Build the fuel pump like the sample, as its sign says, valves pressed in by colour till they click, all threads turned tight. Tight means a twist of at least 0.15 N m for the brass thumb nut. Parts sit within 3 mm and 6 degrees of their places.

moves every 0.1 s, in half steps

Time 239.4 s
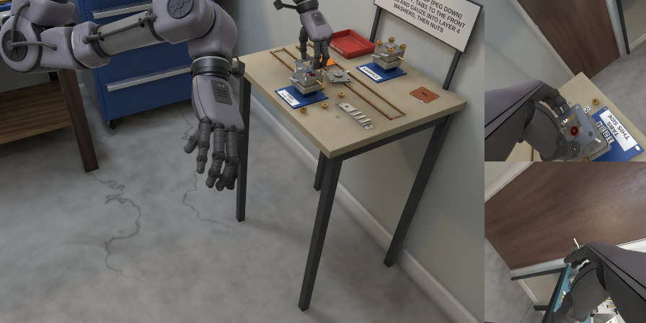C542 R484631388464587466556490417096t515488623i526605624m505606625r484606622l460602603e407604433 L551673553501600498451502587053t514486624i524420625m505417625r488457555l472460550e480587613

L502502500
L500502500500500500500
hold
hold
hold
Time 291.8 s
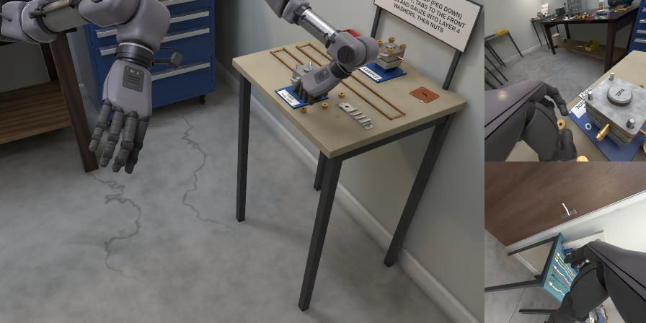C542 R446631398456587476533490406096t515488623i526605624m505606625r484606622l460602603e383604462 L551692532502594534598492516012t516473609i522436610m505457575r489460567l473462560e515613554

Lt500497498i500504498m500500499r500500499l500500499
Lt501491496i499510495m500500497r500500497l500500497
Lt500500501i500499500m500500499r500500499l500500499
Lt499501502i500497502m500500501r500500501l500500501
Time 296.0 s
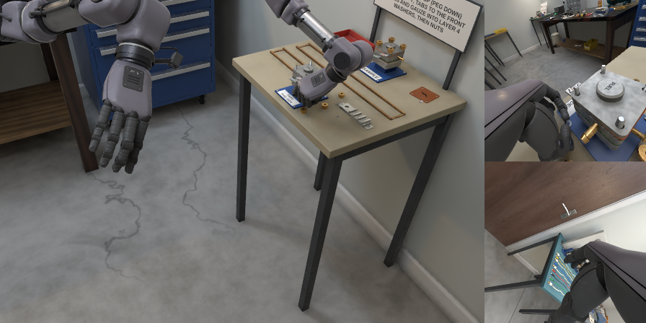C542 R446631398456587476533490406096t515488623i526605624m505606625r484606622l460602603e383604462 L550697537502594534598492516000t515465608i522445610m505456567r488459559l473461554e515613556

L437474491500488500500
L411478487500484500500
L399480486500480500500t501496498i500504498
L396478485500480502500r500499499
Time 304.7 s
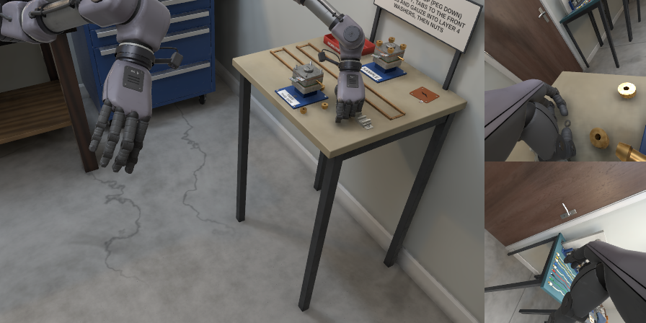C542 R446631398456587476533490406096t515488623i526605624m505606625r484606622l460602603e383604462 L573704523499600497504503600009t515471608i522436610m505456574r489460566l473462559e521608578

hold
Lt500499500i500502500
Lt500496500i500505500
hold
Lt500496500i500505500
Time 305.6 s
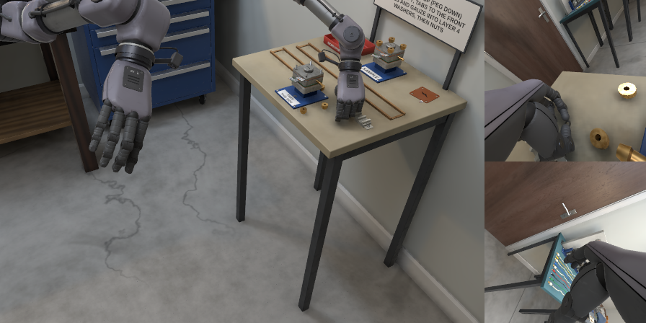C542 R446631398456587476533490406096t515488623i526605624m505606625r484606622l460602603e383604462 L573704522499600497504503600000t515466609i522445611m505456574r489460566l473462559e521608578

Lt500499499i500503498r500500499
Lt501496497i500505496m500500497r500500497l500500498
hold
Lt501493497i500506496m500500497r500500497l500500497
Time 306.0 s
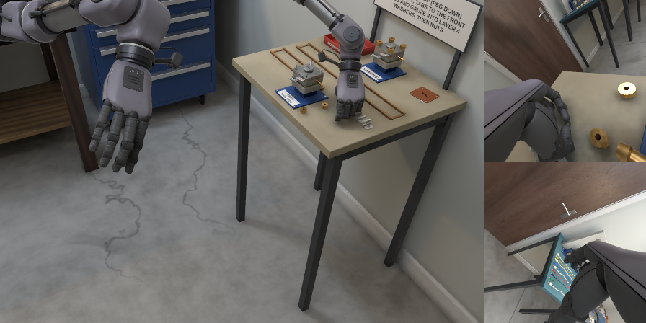C542 R446631398456587476533490406096t515488623i526605624m505606625r484606622l460602603e383604462 L573704523499600497504503600000t515466608i522446610m505456571r489460564l473462558e521608578

Li500506497m500500497r500500497
Lt501494498m500500497l500500498
Lm500500497r500500497l500500498
L500498500
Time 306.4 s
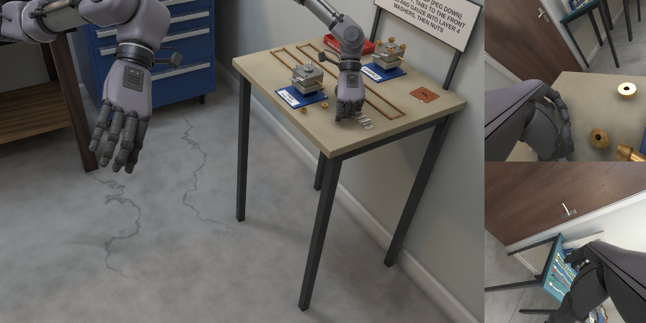C542 R446631398456587476533490406096t515488623i526605624m505606625r484606622l460602603e383604462 L573704523499600497504503600000t515466609i522446610m505456568r489460560l473462555e521608578

L500492500m500500497r500499497l500499498
L500480502
L496462504498496500500t502493497m500500497r500499497l500499498
L493446509500494500500
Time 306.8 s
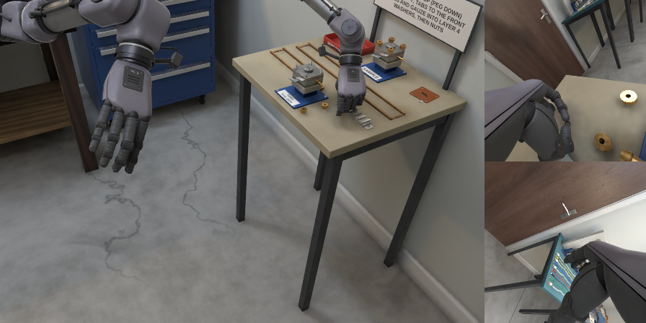C542 R446631398457587476533490406096t515488623i526605624m505606625r484606622l460602603e383604462 L573698523499600497502503600000t515466609i521446610m505456565r488459557l473461553e519607582

L483426515500488500500m500499498r500499498l500499498
L478410522500482500500
L470406529500478500500
L464412531500474500500
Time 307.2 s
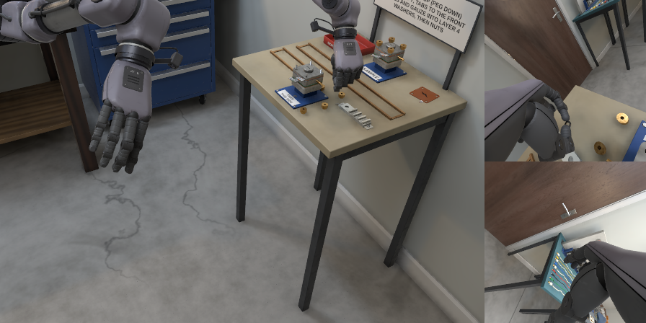C542 R446631398457587476533490406096t515488623i526605624m505606625r484606622l460602603e383603462 L568680528500600497489503599001t515466609i521446610m505455563r488458556l472461551e513600600

L451440542498464500500
L439470557498454500500
L431498564498450500500
L436516555500454500500
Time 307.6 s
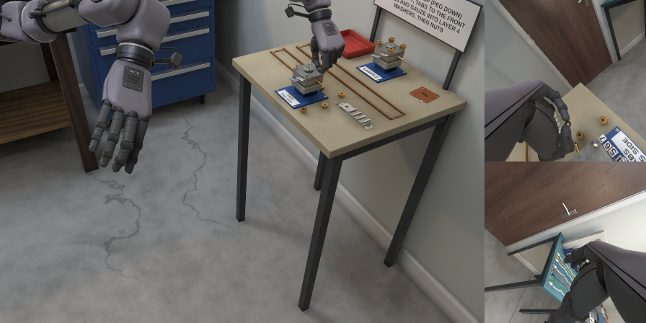C542 R446631398456587476533490406096t515488623i526605624m505606625r484606622l460602603e383603462 L555674539500600496458504591001t515466609i521446610m505455563r488458556l472461551e497590614

L453522540500466500500
L470518529500478500500
L487510515500490500500
hold
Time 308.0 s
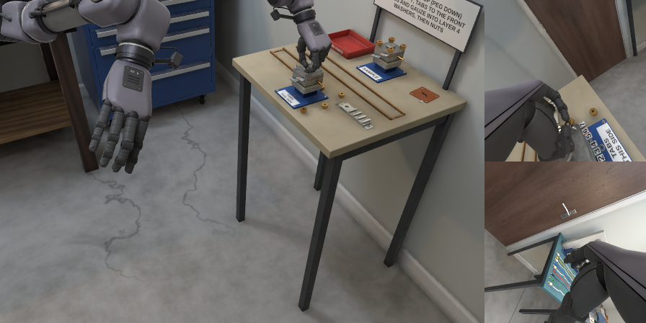C542 R446631398456587476533490406096t515488623i526605624m505606625r484606622l460602603e383604462 L550677544501600496446504584001t515466609i521446610m505455563r488458556l472461551e486589614

hold
hold
L502508498500500502500
L502516496
L502514496500500502500
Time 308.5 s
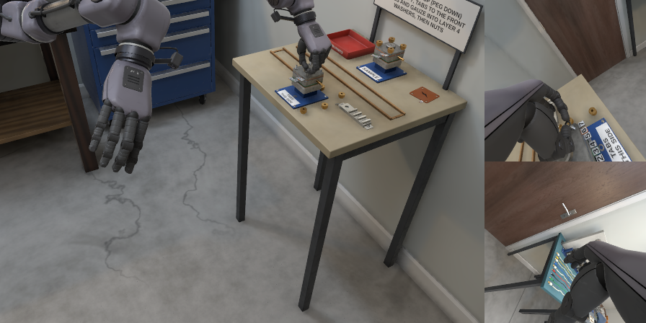C542 R446631398456587476533490406096t515488623i526605624m505606625r484606622l460602603e383604462 L550679544500600496446503584001t515466609i521446610m505455563r488458556l472461551e486590612

hold
L502502502
hold
L500502502
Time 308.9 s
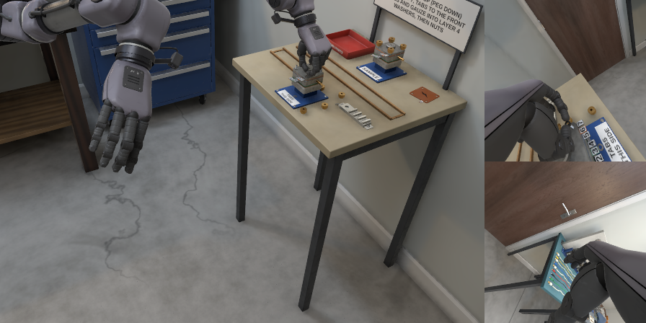C542 R446631398456587476533490406096t515488623i526605624m505606625r484606622l460602603e383604462 L550680544499600496446503584001t515466609i521446610m505455563r488458556l472461551e486590612

L498504500
hold
L498502498
hold
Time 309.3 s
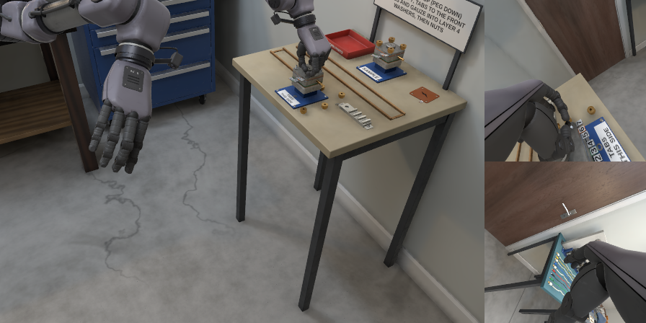C542 R446631398456587476533490406096t515488623i526605624m505606625r484606622l460602603e383604462 L550680544499600496446503584001t515466609i521446610m505455563r488458556l472461551e486590612

L500502500
L502504500
hold
hold
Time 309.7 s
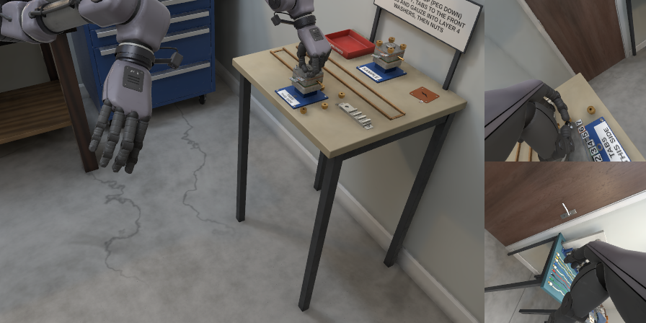C542 R446631398456587476533490406096t515488623i526605624m505606625r484606622l460602603e383604462 L550681544499600496446503584001t515466609i521446610m505455563r488458556l472461551e486591611

hold
L500506500
L500512500
L500510500
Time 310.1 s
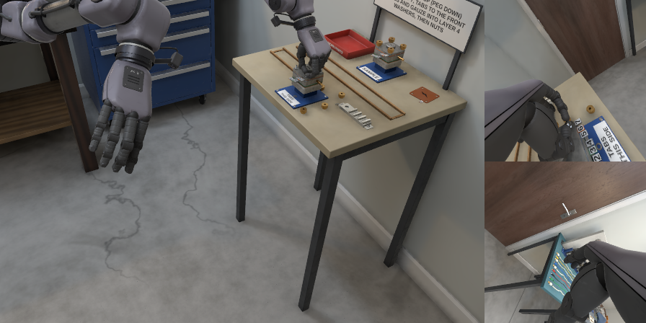C542 R446631398456587476533490406096t515488623i526605624m505606625r484606622l460602603e383604462 L550682544499600496446503584001t515466609i521446610m505455563r488458556l472461551e486591611

hold
hold
L500500500t501495498i500504498r500499500l500499500
Lt500498499i500501499r500499500
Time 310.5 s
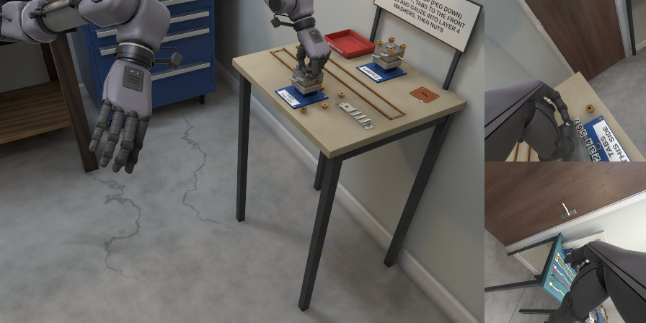C542 R446631398456587476533490406096t515488623i526605624m505606625r484606622l460602603e383604462 L550683544499600496446503584001t515466609i522446610m505455563r488457556l472460551e486592610

Lt500501500i500499500r500501500l500501500
Lr500501500l500501500
Lt500502500i500499500
Lt500503500i500495500m500501504r500501503l500501503
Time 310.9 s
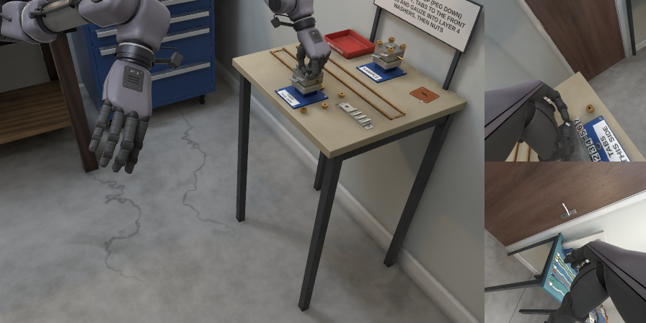C542 R446631398456587476533490406096t515488623i526605624m505606625r484606622l460602603e383604462 L550683544499600496446503584002t515467609i522445610m505455563r488458556l472461551e486592610

Lt500506500i501492500m500501507r500501505l500501505
Lt500504500m500502507r500502508
Lt500502500m500500506r500501506l500501505
Lt500499500m500500504r500500505
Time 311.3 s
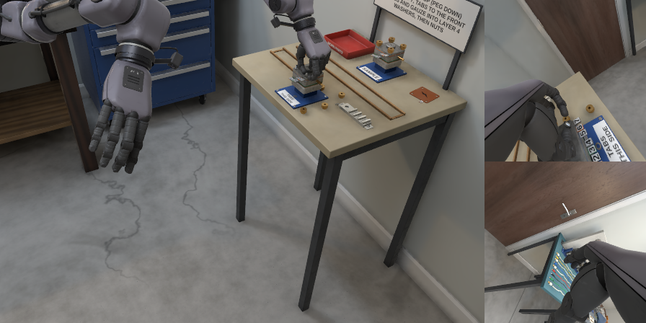C542 R446631398456587476533490406096t515488623i526605624m505606625r484606622l460602603e383604462 L550683544499600496446503584010t515472609i522437610m505457572r489460564l473462557e486592610

Lm500499503
Lr500500502l500500501
L500498500l500500501
L500488500
L500478500498500500500
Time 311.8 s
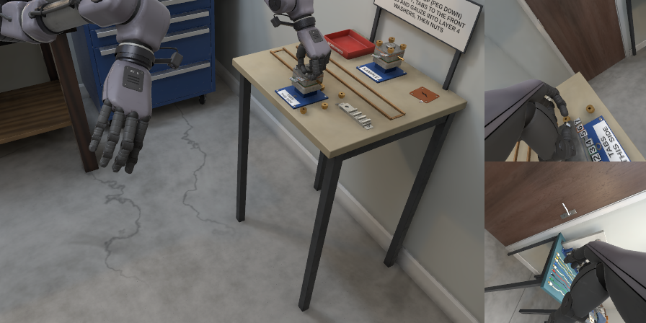C542 R446631398456587476533490406096t515488623i526605624m505606625r484606622l460602603e383604462 L550682544499600496446503584009t515471609i522437610m505456574r489460566l473463559e486591611

L500466502488500503500
L506462503476502506500
L536472501476510506500
L568486494480518504500
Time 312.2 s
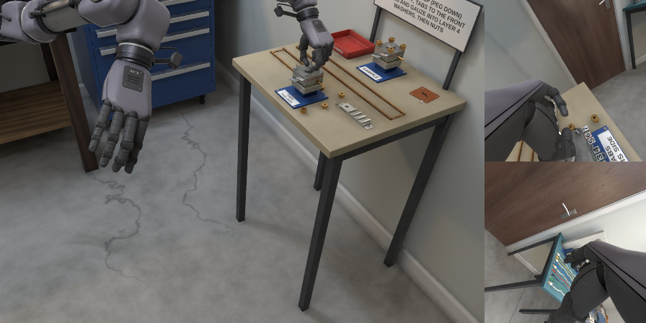C542 R446631398456587476533490406096t515488623i526605624m505606625r484606622l460602603e383603462 L551676544497599486447510584009t515471609i522437610m505456574r489460566l473463560e495584619

L593496486488526503500
L603506487496530502500
L591522486498526502500
L575540488498520502500
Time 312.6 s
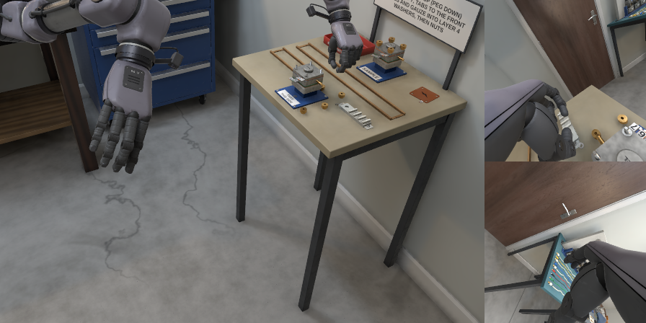C542 R446631398456587476533490406096t515488623i526605624m505606625r484606622l460602603e383604462 L570676542492598480463516592009t515471609i522437610m505456574r489460566l473463560e522584617

L549560492500514500500
L526572494500508500500
L508564497
L502544498
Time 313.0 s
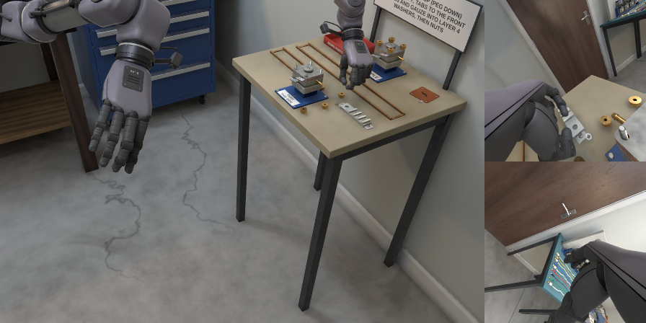C542 R446631398456587476533490406096t515488623i526605624m505606625r484606622l460602603e383604462 L579690540490597480471517594009t515471609i522437610m505456574r489460566l473463560e526594603

L500524502
L500510500
hold
hold
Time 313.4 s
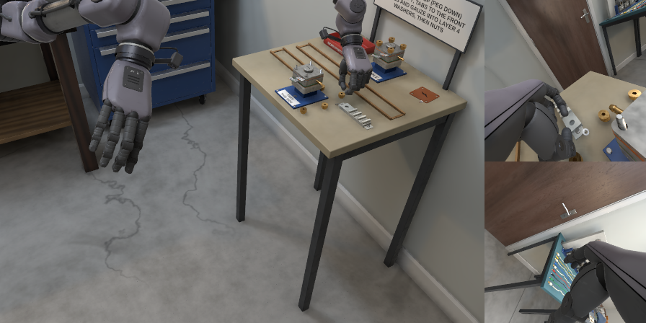C542 R446631398456587476533490406096t515488623i526605624m505606625r484606622l460602603e383604462 L579693540490597480471516594009t515471609i522437610m505456574r489460566l473463560e526596600

L492510499504508498500
L486524495508516497500
L479540492508522495500
L479546492508524495500
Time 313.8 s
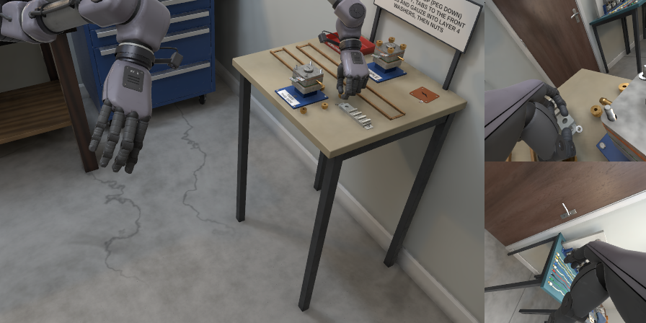C542 R446631398456587476533490406096t515488623i526605624m505606625r484606622l460602603e383604462 L577698539490598485481513597009t515471609i522437610m505456574r489460566l473463560e526599596

L486538495506516498500
L494524499
L500510502
L500504502
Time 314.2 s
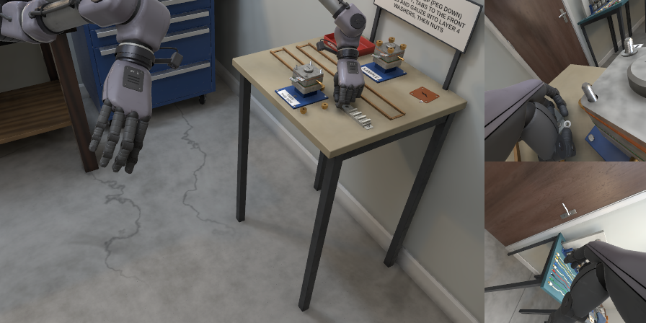C542 R446631398456587476533490406096t515488623i526605624m505606625r484606622l460602603e383604462 L575704539490599488488511599009t515471609i522437610m505456574r489460566l473463560e526602590

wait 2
Lt500498500i500502500
Lt500495500i499506500
hold
Li499506499
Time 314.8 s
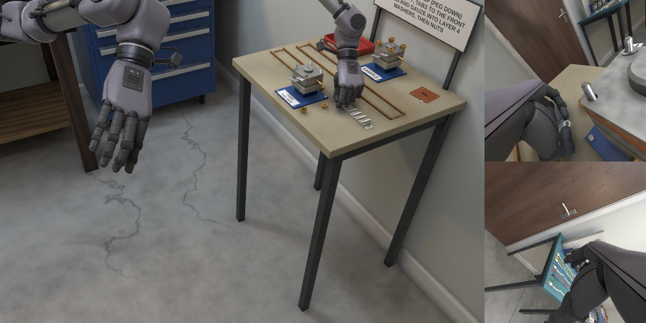C542 R446631398456587476533490406096t515488623i526605624m505606625r484606622l460602603e383604462 L575704539490599488488511599003t515467609i522441610m505456574r489460566l473463560e526602590

Lt500497499i499506499
Li499506500
Lt500497500
Lt501499499i500502498r500500499
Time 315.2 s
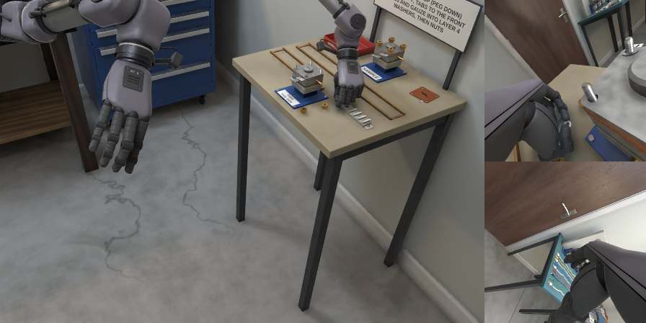C542 R446631398456587476533490406096t515488623i526605624m505606625r484606622l460602603e383604462 L575704539490599488488511599000t515466609i521446611m505456574r489460566l473463560e526602590

Lt501496498i500504496m500500497r500500497l500500498
Lt501496497
Lt501493497i500506497m500500497r500500497l500500497
Lm500500497r500500497
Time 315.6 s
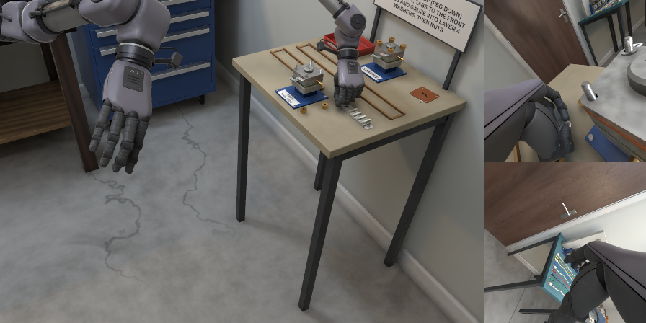C542 R446631398456587476533490406096t515488623i526605624m505606625r484606622l460602603e383604462 L575704539490599488488511599000t515466609i521446609m505456571r489460563l473463557e526602590

Lm500500497l500500498
Lt501494497m500500497r500500497l500500498
hold
L500498500m500500497r500499497l500500498
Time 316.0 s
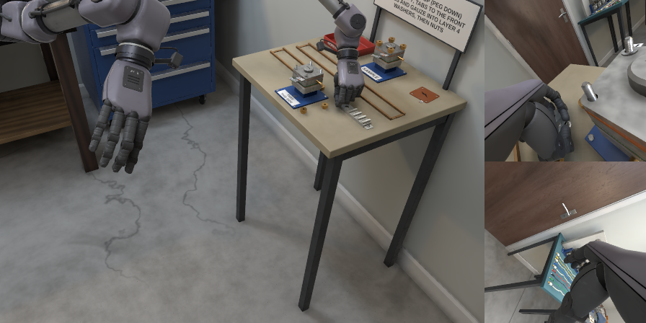C542 R446631398456587476533490406096t515488623i526605624m505606625r484606622l460602603e383604462 L575704539490599488488511599000t515466609i521446610m505456568r489460560l473463555e526602590

L500492500
L500482500m500500497r500499498l500499498
L500466502
L498450504502500502500m500499498r500499498l500499498
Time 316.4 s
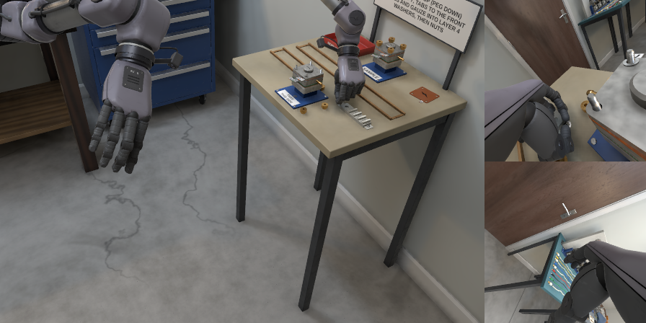C542 R446631398456587476533490406096t515488623i526605624m505606625r484606622l460602603e383604462 L575700539490599488488510599000t515466609i521446610m505456564r488459557l473462553e525601594

L493428511504500506500
L487412513505500510500
L479406518507500511500r500499500l500499499
L474414520509500517500
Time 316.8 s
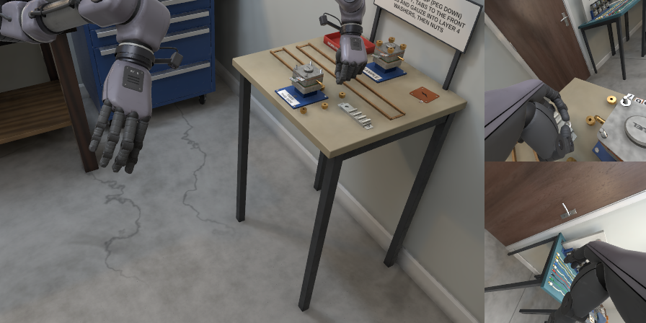C542 R446631398457587476533490406096t515488623i526605624m505606625r484606622l460602603e383603462 L573685541486599492488507599000t515466609i521446610m505455563r488458556l473461552e525591608

L460446531512500525500
L453478540517500531500
L459496536514500527500
L474500522510500519500
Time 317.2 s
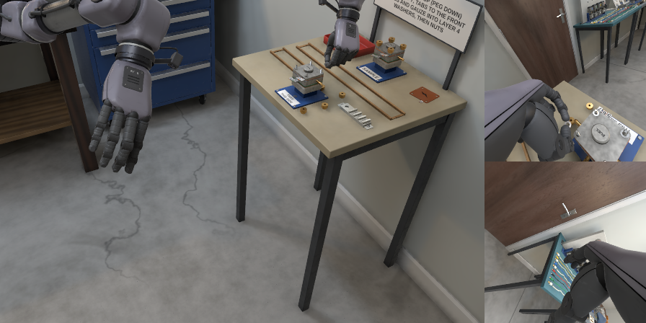C542 R446631398456587476533490406096t515488623i526605624m505606625r484606622l460602603e383604462 L564675548469595501488494599000t515466609i521446610m505455563r488457556l472461551e528582616

L487502511
hold
L500500500500500502500
hold
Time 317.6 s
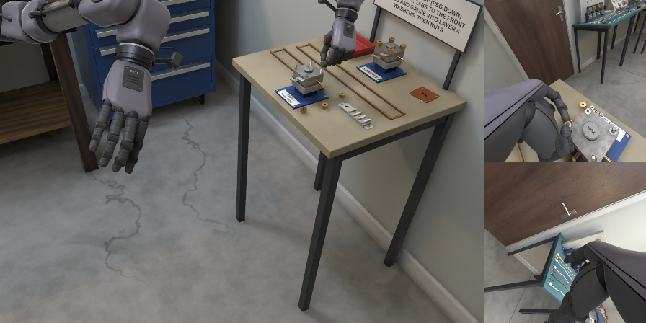C542 R446631398456587476533490406096t515488623i526605624m505606625r484606622l460602603e383604462 L561676550463593504488491599000t515466609i521446610m505455563r488457556l472461551e528582616

hold
L500508500
L500516500
L500520498
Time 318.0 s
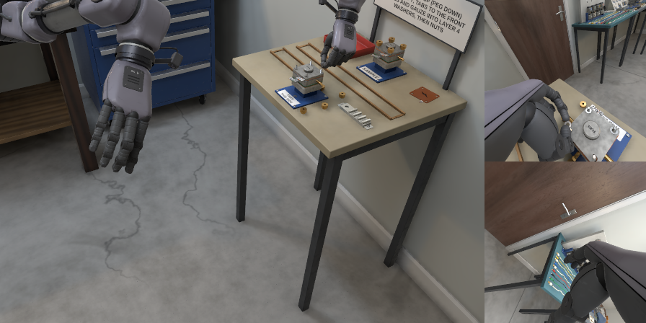C542 R446631398456587476533490406096t515488623i526605624m505606625r484606622l460602603e383604462 L561677550462593504488491599000t515466609i521446610m505455563r488457556l472461551e528584614

L500518498
L502512498
hold
L502502500
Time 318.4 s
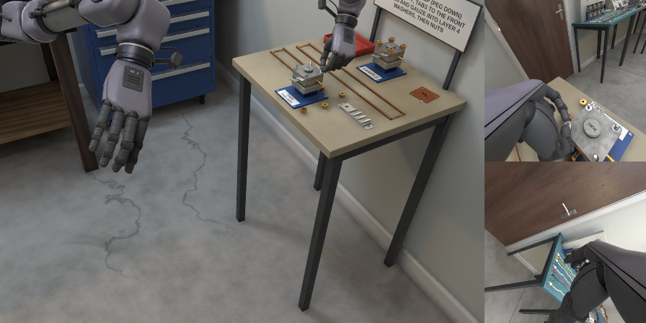C542 R446631398456587476533490406096t515488623i526605624m505606625r484606622l460602603e383604462 L561680550462593504488491599000t515466609i521446610m505455563r488457556l472461551e527586612

L502502502
L500502502
L498502502
L498502500
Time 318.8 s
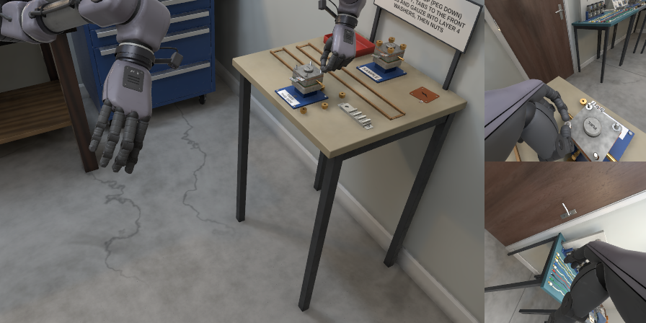C542 R446631398456587476533490406096t515488623i526605624m505606625r484606622l460602603e383604462 L561680550462593504488491599000t515466609i521446610m505455563r488457556l472461551e527587612

L498502498
L500502498
L500502498
L502502500
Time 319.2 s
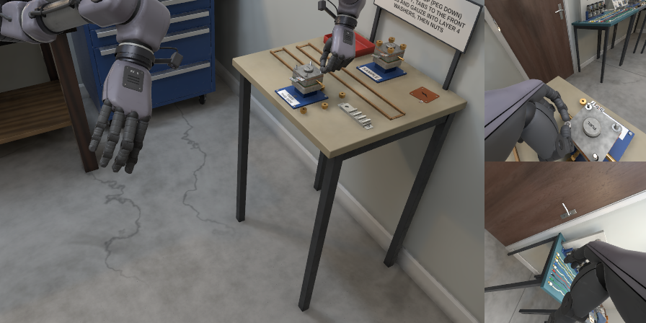C542 R446631398456587476533490406096t515488623i526605624m505606625r484606622l460602603e383604462 L561681550462593504488491599000t515466609i521446610m505455563r488457556l472461551e526587612

L502504500
hold
hold
hold
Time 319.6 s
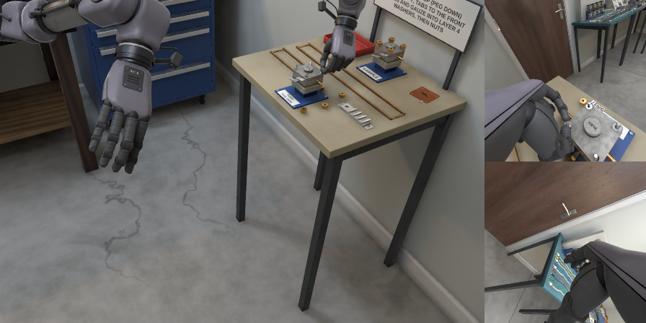C542 R446631398456587476533490406096t515488623i526605624m505606625r484606622l460602603e383604462 L561681550462593504488491599000t515466609i521446610m505455563r488457556l472461551e526588611

L500506500
L500510502
L500510502
L500504500
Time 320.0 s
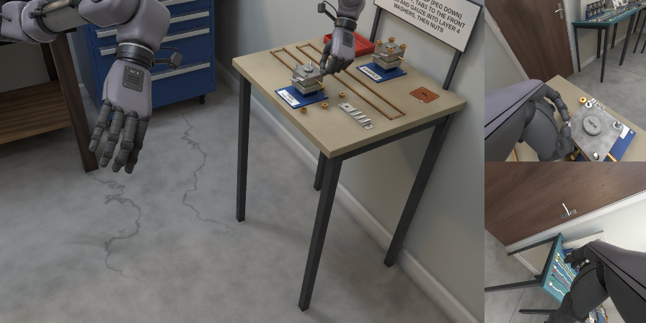C542 R446631398456587476533490406096t515488623i526605624m505606625r484606622l460602603e383604462 L561683550462593504488491599000t515466609i521446610m505455563r488457556l472461551e526589610

hold
hold
Lt501497499i500503499
Lt501500500i500501500
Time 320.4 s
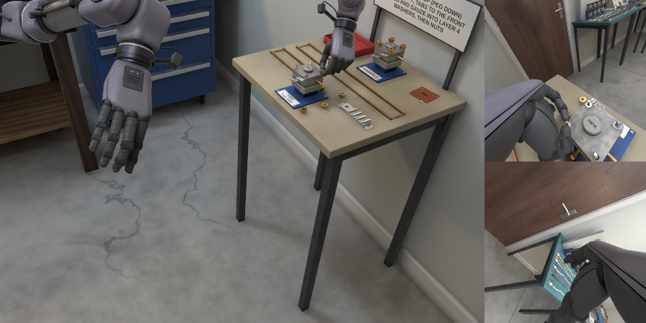C542 R446631398456587476533490406096t515488623i526605624m505606625r484606622l460602603e383604462 L561683550462593504488491599000t515466609i521446610m505455563r488457556l472461551e525589610

Lt500501500i500499500
hold
Lt499502500i500498500
Lt500503500i501494500m500501504r500501504l500501503
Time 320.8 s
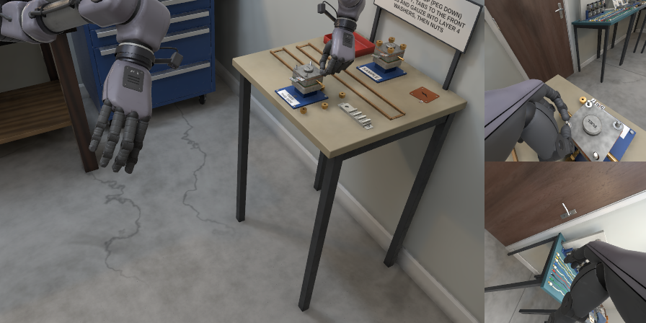C542 R446631398456587476533490406096t515488623i526605624m505606625r484606622l460602603e383604462 L561683550462593504488491599002t515467609i522445610m505455563r488457556l472461551e525589610

Lt500502500m500502507r500502506l500501504
Lt501500500m500502508r500503507l500501506
Lm500500506r500501505l500501505
Lm500499504r500501504l500501504
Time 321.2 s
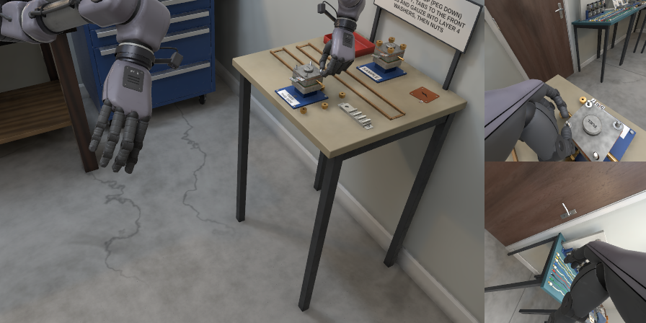C542 R446631398456587476533490406096t515488623i526605624m505606625r484606622l460602603e383604462 L561683550462593504488491599005t515468609i522440610m505457571r489460563l473462557e525589610

Lt500499500
Lm500500502
L500494500l500500501
L500486500
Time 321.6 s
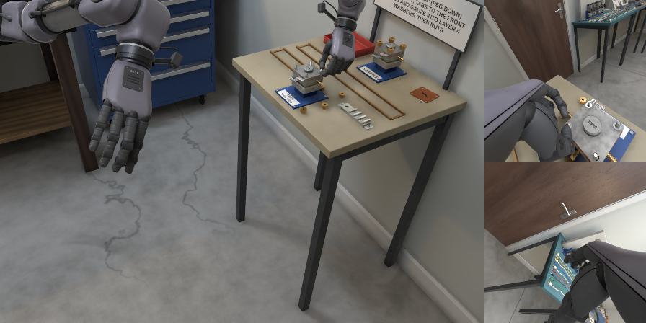C542 R446631398456587476533490406096t515488623i526605624m505606625r484606622l460602603e383604462 L561682550462593504488491599005t516467609i522440610m505457574r489460566l473463559e526589611

L500480502
L500476502
L500480500
hold
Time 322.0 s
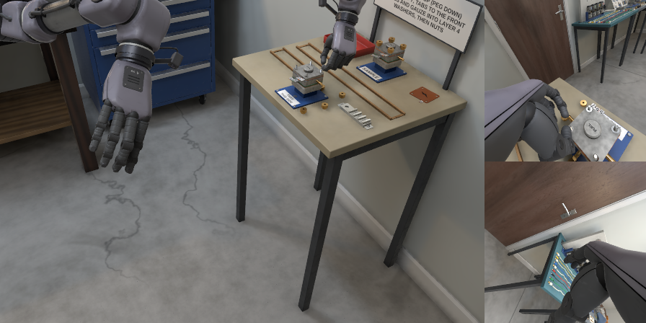C542 R446631398456587476533490406096t515488623i526605624m505606625r484606622l460602603e383603462 L561678550463593504488491599005t516467609i522440610m505457574r489460566l473463560e527585614

hold
hold
hold
L500488500t500502500i500498500
L500476500
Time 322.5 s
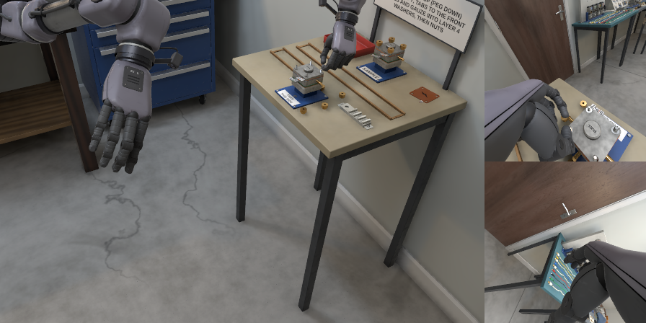C542 R446631398456587476533490406096t515488623i526605624m505606625r484606622l460602603e383604462 L561678550462593504488491599005t516467609i522440610m505457574r489460566l473463560e528584614

L500468502
L500472500
L500482500
hold
